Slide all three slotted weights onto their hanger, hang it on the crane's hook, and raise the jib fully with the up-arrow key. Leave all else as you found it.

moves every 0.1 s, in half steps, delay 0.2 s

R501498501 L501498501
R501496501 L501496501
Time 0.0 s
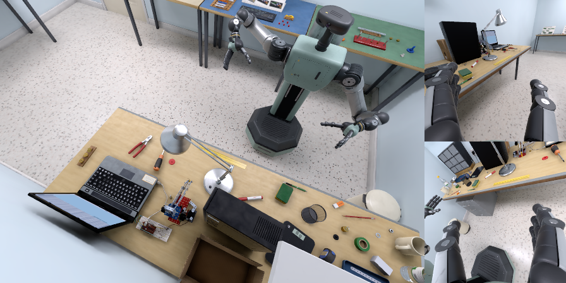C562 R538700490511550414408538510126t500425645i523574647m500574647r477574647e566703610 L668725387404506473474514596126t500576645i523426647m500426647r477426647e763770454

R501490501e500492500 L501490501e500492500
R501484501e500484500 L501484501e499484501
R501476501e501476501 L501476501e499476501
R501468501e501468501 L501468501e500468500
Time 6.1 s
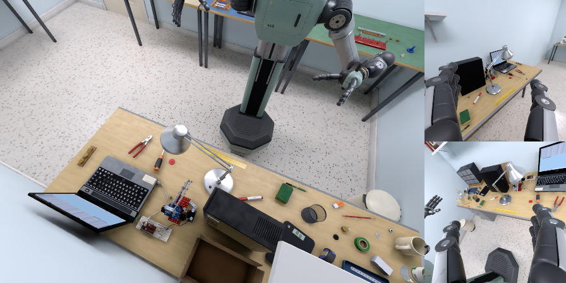C562 R472621469527550418408538492126t500425645i523574647m500574647r477574647e480624594 L619646394411507455456514589126t500576645i523426647m500426647r477426647e703692477

B525430528
B525430528
B526429528
B525431528
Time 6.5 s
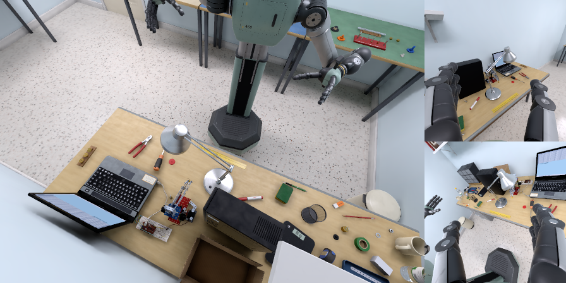C562 R445621457534550420409538484126t500425645i523574647m500574647r477574647e444624582 L599646394415506447448514585126t500576645i523426647m500426647r477426647e676692484

B524432527
B524431527
B524432527
B524435526
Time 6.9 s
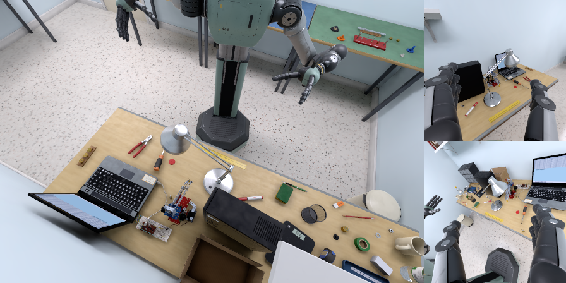C562 R419621442541550424410538477126t500425645i523574647m500574647r477574647e407624567 L578646392420507440442514580126t500576645i523426647m500426647r477426647e647692489

B523437525
B522440524
B521441524
B519444522
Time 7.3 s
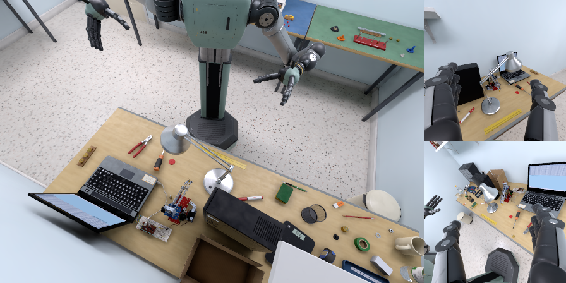C562 R396621426547550427412538470126t500425645i523574647m500574647r477574647e374624549 L558646388425507434436514575126t500576645i523426647m500426647r477426647e619692490

B518448520
B517452519
B516455518
B514460516
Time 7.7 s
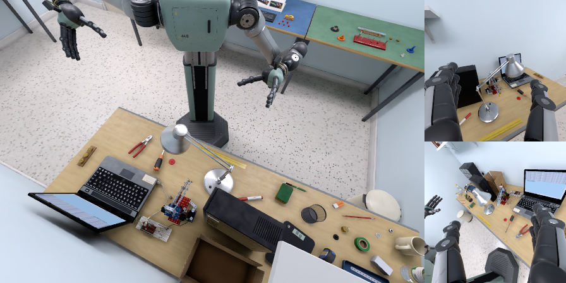C562 R378621412551550430415538464126t500425645i523574647m500574647r477574647e348624533 L542646385429507430431514571126t500576645i523426647m500426647r477426647e596692490

B512464514
B511469513
B509473511
B507478509
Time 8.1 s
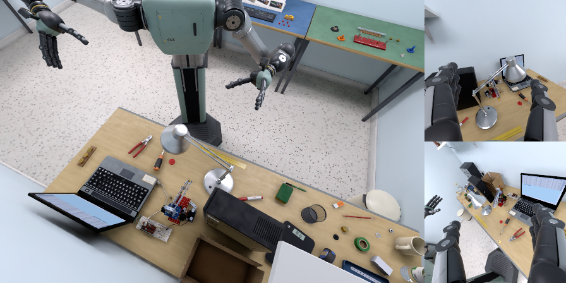C562 R366621400555550433416538460126t500425645i523574647m500574647r477574647e329624519 L531646381433507426427514567126t500576645i523426647m500426647r477426647e579692489

B506483507
B504488505
B502493502
hold
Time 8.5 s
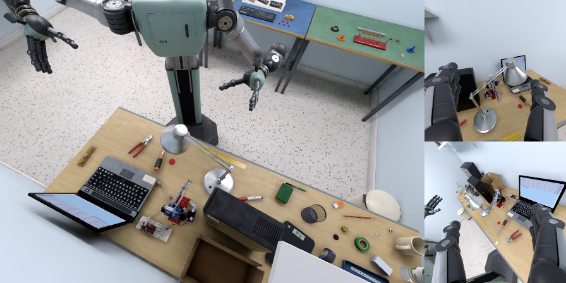C562 R360621394556550434417538458126t500425645i523574647m500574647r477574647e318624511 L525646379435507425426514566126t500576645i523426647m500426647r477426647e570692488

hold
hold
hold
hold
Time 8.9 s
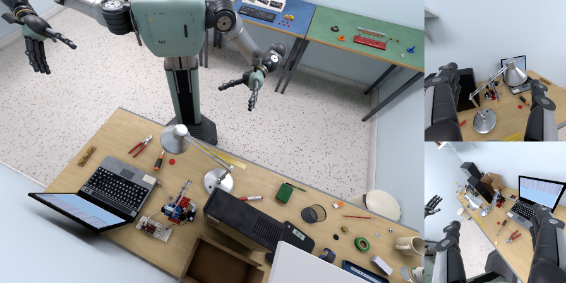C562 R359621394556550434418538458126t500425645i523574647m500574647r477574647e317624510 L525646379435507424426514565126t500576645i523426647m500426647r477426647e568692488

hold
hold
hold
E500501
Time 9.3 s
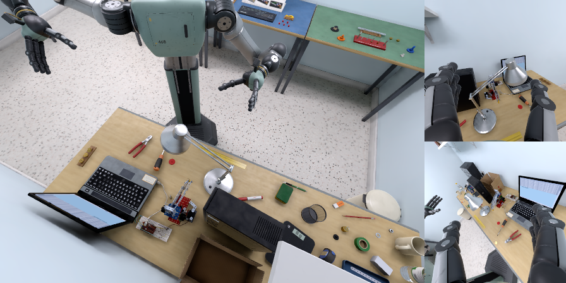C562 R359621394556550434417538458126t500425645i523574647m500574647r477574647e317624510 L525646379435507424426514565126t500576645i523426647m500426647r477426647e568692488

E496514
E490541
E481575
E474602
E471616
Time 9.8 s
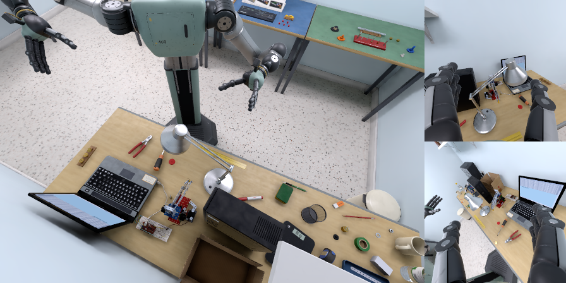C562 R360621394556550434417538458126t500425645i523574647m500574647r477574647e317624510 L525646379435507424426514565126t500576645i523426647m500426647r477426647e568692488

E472609
E479585
hold
hold
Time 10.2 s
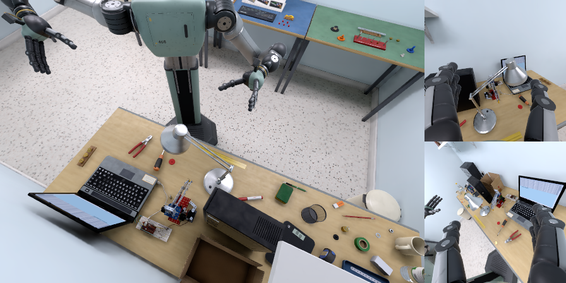C562 R360621394556550434417538458126t500425645i523574647m500574647r477574647e317624510 L525646379435507424426514565126t500576645i523426647m500426647r477426647e568692488

hold
hold
hold
hold
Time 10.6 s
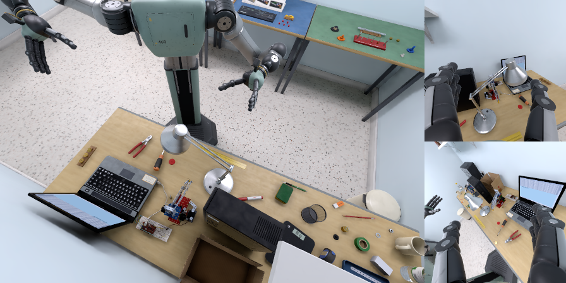C562 R360621394556550434417538458126t500425645i523574647m500574647r477574647e317624510 L525646379435507424426514565126t500576645i523426647m500426647r477426647e568692488

hold
Ri500501500r500501500
Ri500507497r500507497
Ri500516492r500516492
Ri500519489r500519489
Ri500514492r500514492
Ri500515489r500515489
Ri500512491r500512491
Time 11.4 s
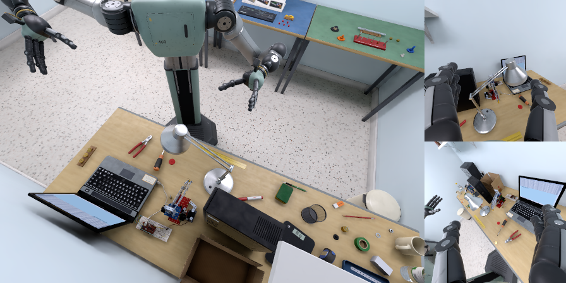C562 R360621394556550434417538458126t500425645i523589639m500574647r477589639e317624510 L525646379435507424426514565126t500576645i523426647m500426647r477426647e568692488

Ri500509493r500509493
hold
hold
R500498500
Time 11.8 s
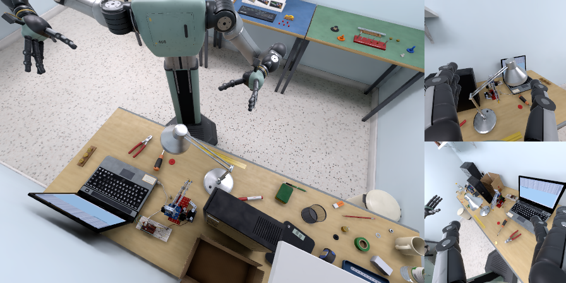C562 R360621394556550434417538458126t500424645i523602630m500574647r477602630e317624510 L525646379435507424426514565126t500576645i523426647m500426647r477426647e568692488

R498498495504504498500
R492498488507506497500
R489496481508508494500
R488496475510512493500e490478483
R485498467514516492500e490472474
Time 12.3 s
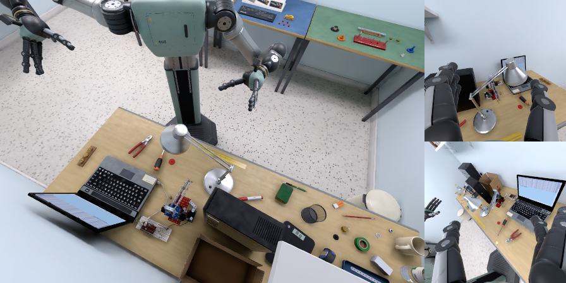C562 R359621392555551434417540461126t500424645i523603629m500574647r477603629e316623508 L525646379435507424426514565126t500576645i523426647m500426647r477426647e568692488

R484498459515518489500e490468467
R481498454516520486500e488472459
R480502447518524485500e487472453
R480508441521526484500e485474443
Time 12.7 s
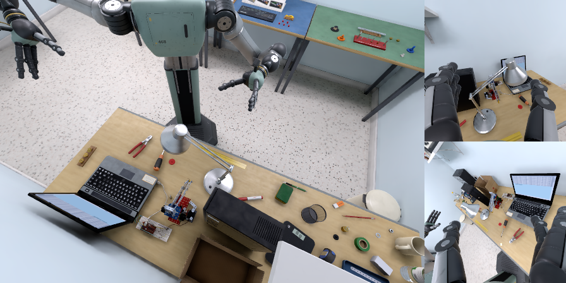C562 R355621383551554433417550477126t500424645i523603629m500574647r477603629e314617503 L525646379435507424426514565126t500576645i523426647m500426647r477426647e568692488

R479512435522530481500e486476436
R479518430522532477500e488482435
R478526427523534474500e490484434
R477534425525536473500e489494428
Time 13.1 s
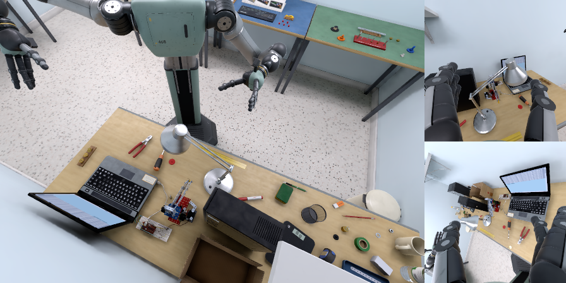C562 R350623369546558433423563502126t500424645i523603629m500574647r477603629e310611491 L525646379435507424426514565126t500576645i523426647m500426647r477426647e568692488

R477546425527538472500e491502423
R478558427528542470500e495508426
R476570428529544467500e495520427
R472582434529546467500e498530428
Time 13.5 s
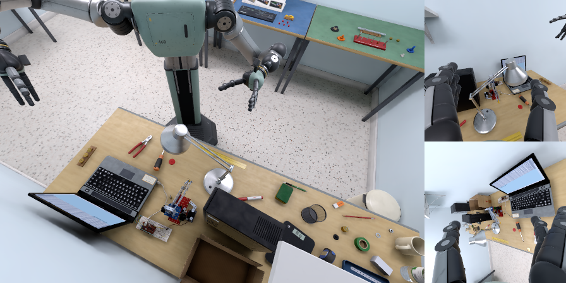C562 R345632352540563434443574535126t500424645i523603629m500574647r477603629e308610475 L525646379435507424426514565126t500576645i523426647m500426647r477426647e568692488

R470594443530548469500e500538436
R468604453532550468500e502546442
R466616463532552468500e503552448
R463626473532552468500e504556456
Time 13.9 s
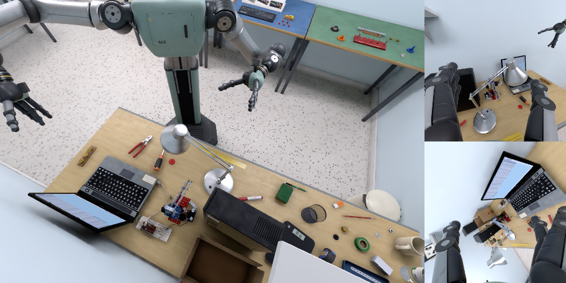C562 R338652338534569436480572567126t500424645i523603629m500574647r477603629e307616460 L525646379435507424426514565126t500576645i523426647m500426647r477426647e568692488

R461632487532554470500e506560464 Le500500496
R460634503531554472500e506562475
R457644517534556473500e509568481
R458640528531554477500e509568487
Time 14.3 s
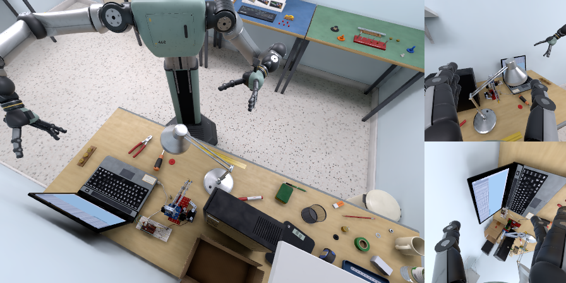C562 R329680333528576442525553581126t500424645i523603629m500574647r477603629e308627450 L525646379435507424426514565126t500576645i523426647m500426647r477426647e568692488

R461632540530550480500e510564493
R463628550529548482500e511560504
R466616555526546486500e510552507
R470606560525542488500e509546511
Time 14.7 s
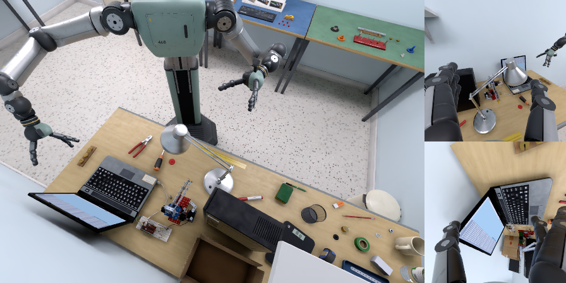C562 R320711339521585452563525573126t500424645i523603629m500574647r477603629e310641448 L525646379435507424426514565126t500576645i523426647m500426647r477426647e568692488

R474590558523536492500e509540509
R477578556521532493500e509536509
R481562550515526495500e507528510
R486548542512520497500e506522508
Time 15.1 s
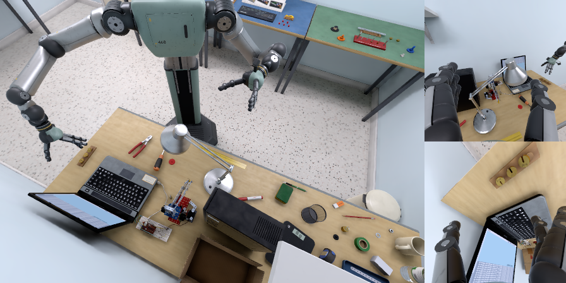C562 R314731350517591461583509556126t500424645i523603629m500574647r477603629e312651450 L525646379435507424426514565126t500576645i523426647m500426647r477426647e568692488

R492534530510514498500
R496520520506510499500
R500506509502504499500
hold
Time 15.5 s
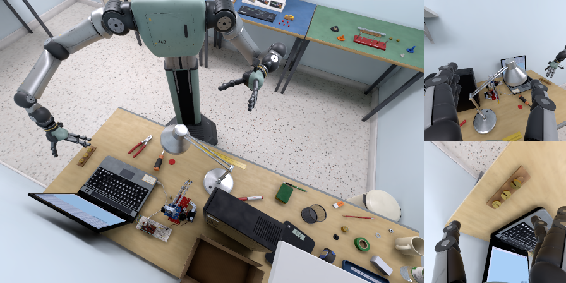C562 R310744360514594469591500541126t500424645i523603629m500574647r477603629e313656452 L525646379435507424426514565126t500576645i523426647m500426647r477426647e568692488

hold
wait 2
R502496504
hold
R502496504
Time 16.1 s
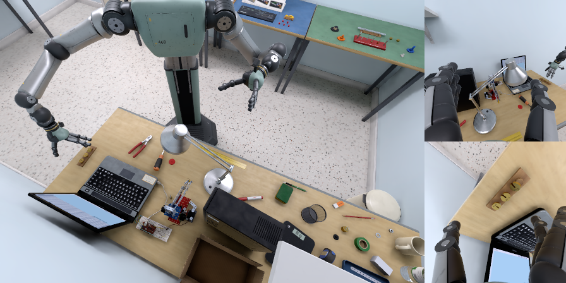C562 R310744360514594469591500540126t500424645i523603629m500574647r477603629e313657453 L525646379435507424426514565126t500576645i523426647m500426647r477426647e568692488

hold
hold
R503498501501506502500t500501500m500499500
R503500501503514501500t500504500m500496500
R504502500504524500500t500508500m500492500
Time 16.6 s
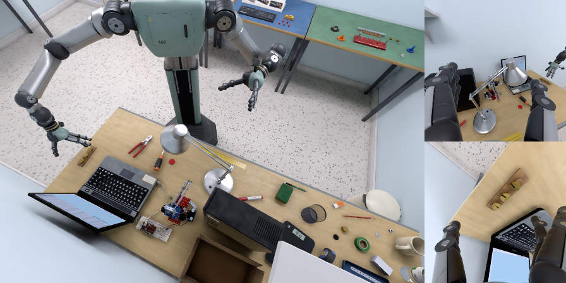C562 R310744360514594469592500540126t500424645i523603629m500574647r477603629e313656453 L525646379435507424426514565126t500576645i523426647m500426647r477426647e568692488

R505502498504532500500t500510500m500490500
R505504498506534499500t500511500m500489500
R505504498506536499500t500509500m500489500
R506504495505536502500t500508499m500489499
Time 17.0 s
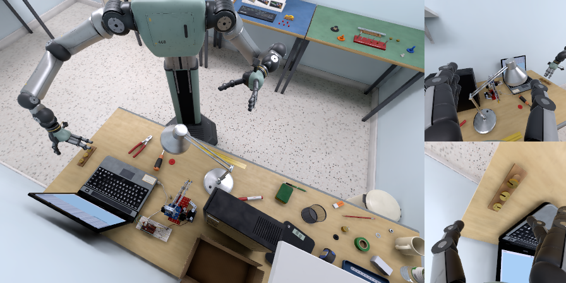C562 R311745360508595470598499522114t500433645i523603629m500564647r477603629e314658453 L525646379435507424426514565126t500576645i523426647m500426647r477426647e568692488

R505504498505536502500t500506499m500489499
R505504498503536501500t500506500m500489500
R505506498503536501500t500507500m500489500
R505504498503536503500t500508500m500489500
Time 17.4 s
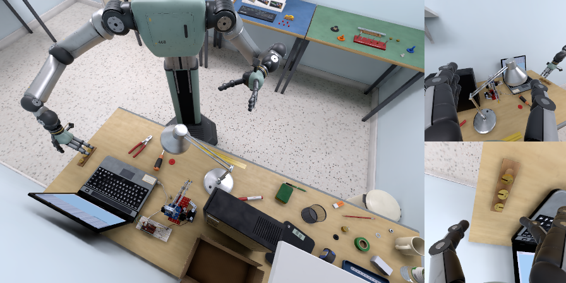C562 R311746359501596473600499498094t500441645i523603629m500553646r477603629e316662450 L525646379435507424426514565126t500576645i523426647m500426647r477426647e568692488

R507506497502536504500t500509500m500488500
R506504495499536503500t500509500m500488500
R505504498499536503500t500509500m500488500
R505504496499536503500t500509500m500494500
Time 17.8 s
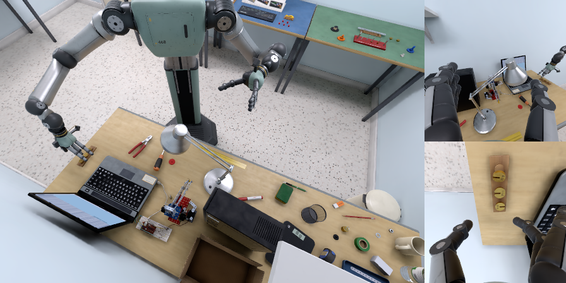C562 R312748358491597476594501467071t500449645i523603629m500538646r477603629e318666448 L525646379435507424426514565126t500576645i523426647m500426647r477426647e568692488

R505506498499536503500t500509500m500495500
R505504498497536503500t500509500m500496500
R505506498497536503500t500510500
R505506498497536503500t500511500
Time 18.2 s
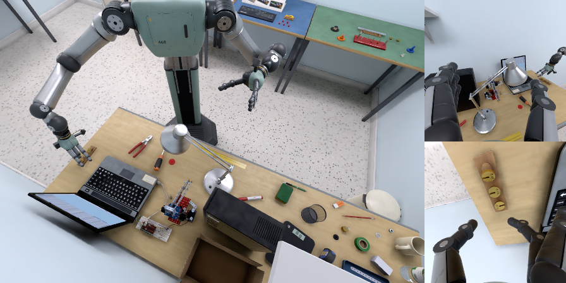C562 R313749356483596478582502443054t500459645i523603629m500530647r477603629e321670446 L525646379435507424426514565126t500576645i523426647m500426647r477426647e568692488

R505504496495536504500t500504499i500499501m500493499r500499501
R505504496496536506500t500513497i500497503m500480494r500497503
R505506498495534504500t500502499i500499500m500501500r500499500e524526485
R505504498494532505500t500503500i500500499r500500499
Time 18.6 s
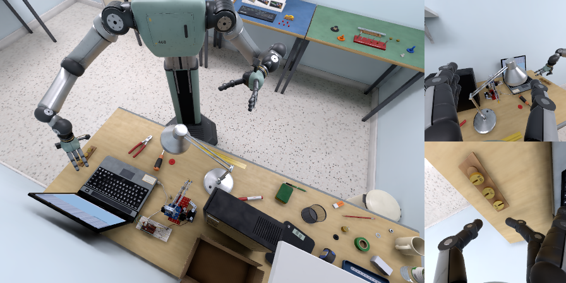C562 R313751355476595481566502425041t500468645i523603629m500526646r477603629e325674443 L525646379435507424426514565126t500576645i523426647m500426647r477426647e568692488

R504504498495528504500i500502498r500502498
R504500498497520503500
R502500499497512503500
hold
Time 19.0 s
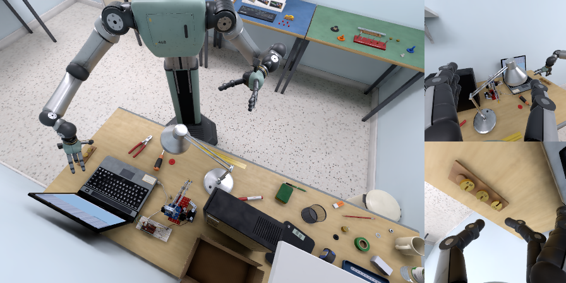C562 R314752354468594485544501410037t500471644i523602629m500526646r477602629e329678440 L525646379435507424426514565126t500576645i523426647m500426647r477426647e568692488

hold
hold
R505506515500498500500m500499500
R511516528t500505499i500498502m500491498r500498502
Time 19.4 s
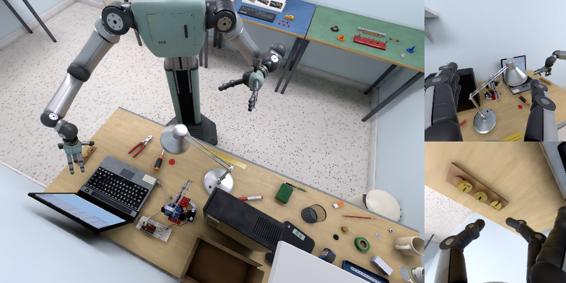C562 R314752354467593485541500409038t500471645i523603629m500527646r477603629e330679439 L525646379435507424426514565126t500576645i523426647m500426647r477426647e568692488

R513524538500496500500t500501500i500500501m500499500r500500501
R515528542t500505499i500499501m500493499r500499501
R511534530499496498500t500499501i500500499m500503501r500500499
R507536515
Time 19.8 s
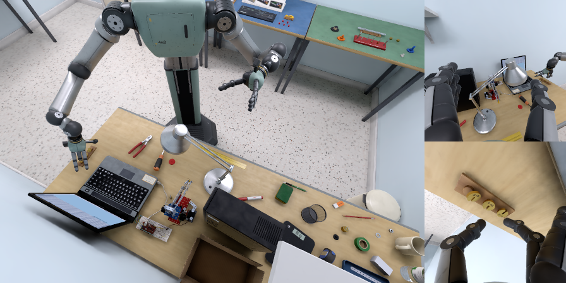C562 R316756359467593485542500409031t500474644i523602629m500522645r477602629e329680444 L525646379435507424426514565126t500576645i523426647m500426647r477426647e568692488

R502530505500500500500i500502498r500502498
R502522504i500504496r500504496
Ri500504496r500504496
hold
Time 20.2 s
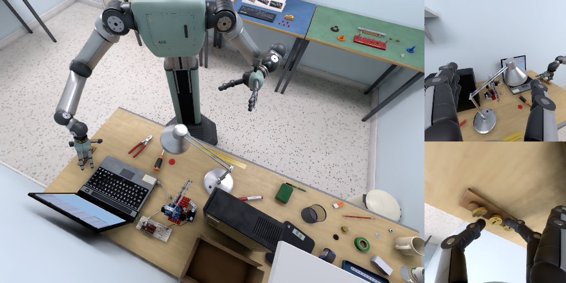C562 R318764363467593485543500410034t500473645i523599632m500525646r477599632e328681448 L525646379435507424426514565126t500576645i523426647m500426647r477426647e568692488

R501498502i500504496r500504496
Ri500504496r500504496
hold
hold
Rt500504500i500503497m500497500r500504497
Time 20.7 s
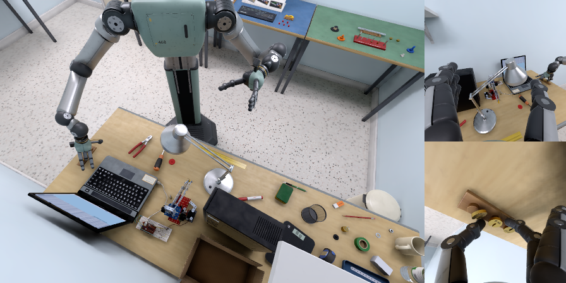C562 R318764363468593484543500410035t500473645i523599632m500525646r477599632e329681448 L525646379435507424426514565126t500576645i523426647m500426647r477426647e568692488

Rt500506500m500496500
Rm500496500
Rt500506499i500504496m500496500
Rt500501499m500496500
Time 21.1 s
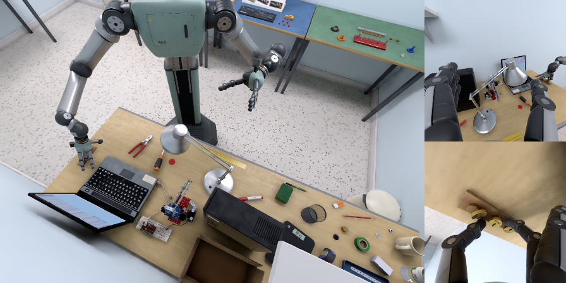C562 R318764363468593484543500410031t500475645i523599633m500523646r477601631e329681448 L525646379435507424426514565126t500576645i523426647m500426647r477426647e568692488

Rm500496500
Rt500499500m500495500
Rt500503499i500504497m500497499r500499501
Rt500505499i500501499m500497499r500496503
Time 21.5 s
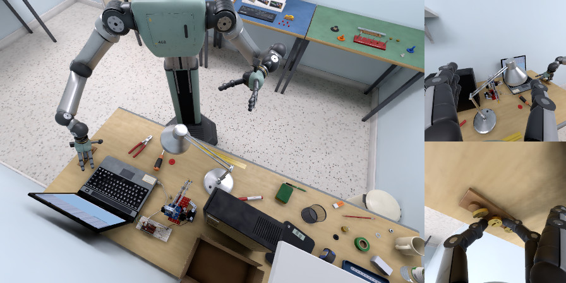C562 R318764363468593484543500410024t500478645i523598633m500520647r477603629e329681448 L525646379435507424426514565126t500576645i523426647m500426647r477426647e568692488

Ri500499500r500495505
Ri500497502m500497499r500494505
Ri500495504r500494505
Ri500495504m500496499
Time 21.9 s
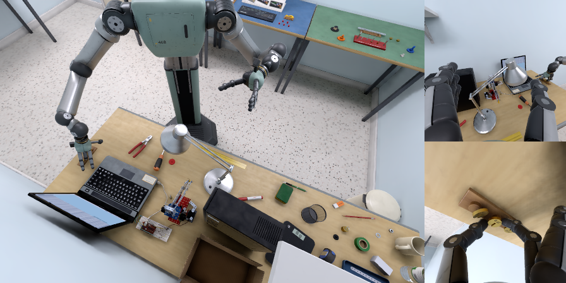C562 R318764363468593484543500410023t500478645i523599632m500519646r477600632e329681448 L525646379435507424426514565126t500576645i523426647m500426647r477426647e568692488

Ri500494504
hold
R501490502
R501474502
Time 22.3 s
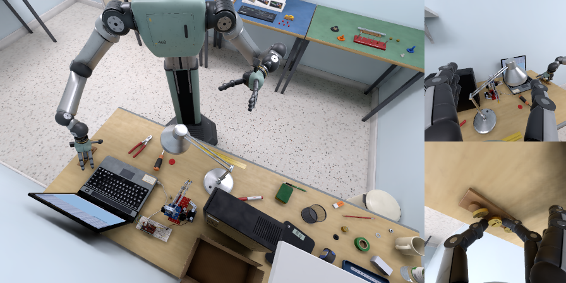C562 R318764363468593484543500410022t500479644i523593636m500519647r477594636e329681448 L525646379435507424426514565126t500576645i523426647m500426647r477426647e568692488

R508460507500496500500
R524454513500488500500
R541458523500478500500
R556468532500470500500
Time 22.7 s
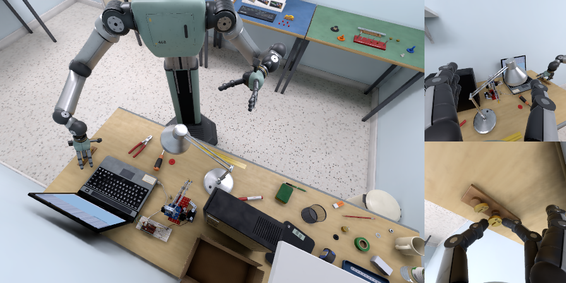C562 R318760363468593484545500410022t500479644i523591638m500519647r477594637e328681449 L525646379435507424426514565126t500576645i523426647m500426647r477426647e568692488

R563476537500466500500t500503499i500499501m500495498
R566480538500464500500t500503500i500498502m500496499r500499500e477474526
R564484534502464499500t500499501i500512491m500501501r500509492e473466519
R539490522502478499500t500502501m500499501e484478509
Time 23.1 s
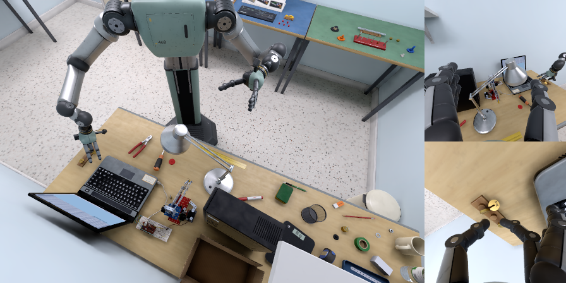C562 R330753369471593477562500422016t500481644i523591638m500515646r477594637e324678455 L525646379435507424426514565126t500576645i523426647m500426647r477426647e568692488

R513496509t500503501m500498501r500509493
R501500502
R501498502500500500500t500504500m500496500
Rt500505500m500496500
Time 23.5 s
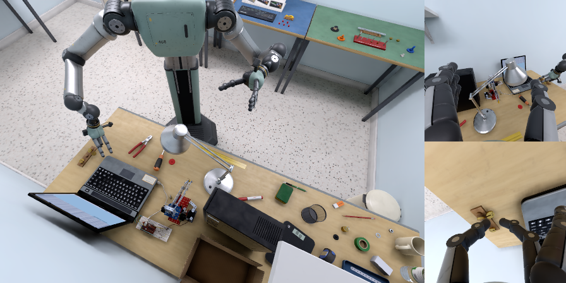C562 R339750374476593473574500433013t500483645i523601630m500514646r477601630e321673458 L525646379435507424426514565126t500576645i523426647m500426647r477426647e568692488

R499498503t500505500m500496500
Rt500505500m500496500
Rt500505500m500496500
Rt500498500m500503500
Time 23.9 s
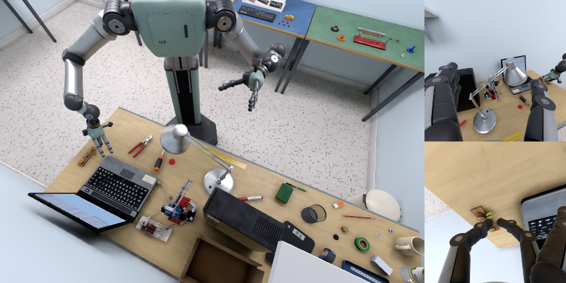C562 R339750374476593473574500433004t500488645i523603629m500510646r477603629e321673458 L525646379435507424426514565126t500576645i523426647m500426647r477426647e568692488

R498498501501496502500t500493500m500507500
R497498499503490501500t500489500m500511500
R496498500507480501500t500488500m500512500
R493498499511472504500t500487500m500512500
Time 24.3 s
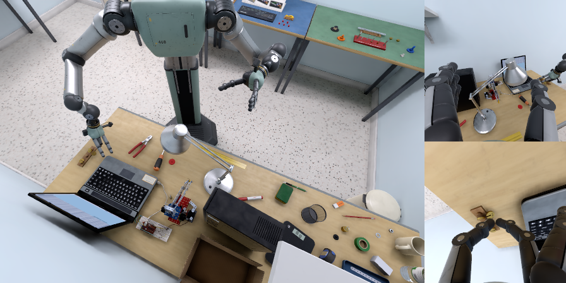C562 R338750374476593473575501434003t500489645i523603629m500510646r477603629e320673458 L525646379435507424426514565126t500576645i523426647m500426647r477426647e568692488

R492496497511468504500t500490500m500510500
R494498496512468503500
R492498497512468503500
R493498499511468504500
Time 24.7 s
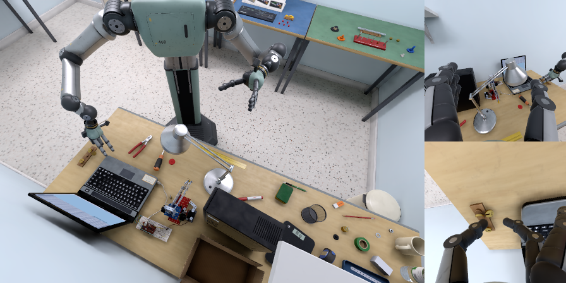C562 R337750373478594475585506447027t500477645i523603629m500522646r477603629e319670456 L525646379435507424426514565126t500576645i523426647m500426647r477426647e568692488

R493498499510468502500
R492498497510466502500e493482485
R492500497510466502500e490474483
R492500497510468502500
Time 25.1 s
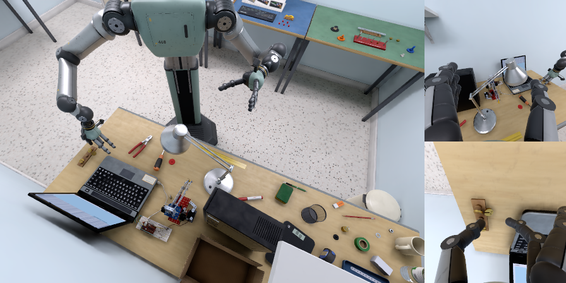C562 R336750372482596479596512473036t500473645i523603629m500526646r477603629e318668454 L525646379435507424426514565126t500576645i523426647m500426647r477426647e568692488

R492500497510468502500
R492500497510466502500
R492500497509466500500
R493500499509468500500
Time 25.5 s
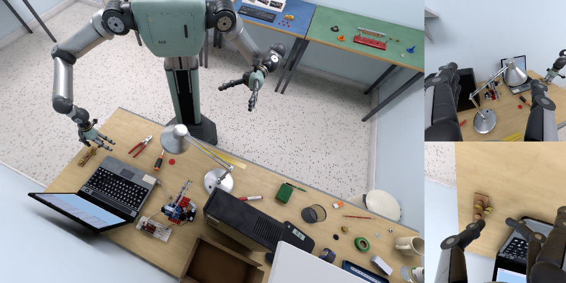C562 R334751371485597482599515499036t500473645i523603629m500526646r477603629e317664451 L525646379435507424426514565126t500576645i523426647m500426647r477426647e568692488

R493500499507468501500
R492502497507466501500
R494502496507466501500
R495502498507466501500
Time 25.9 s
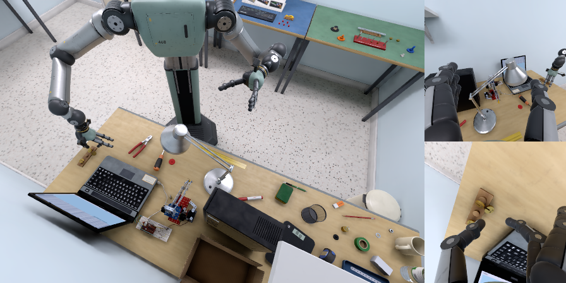C562 R332751370488598485596515525036t500473645i523603629m500526646r477603629e317663449 L525646379435507424426514565126t500576645i523426647m500426647r477426647e568692488

R493502499506466499500
R492502497508468498500
R492502497506466499500
R494504496506466499500
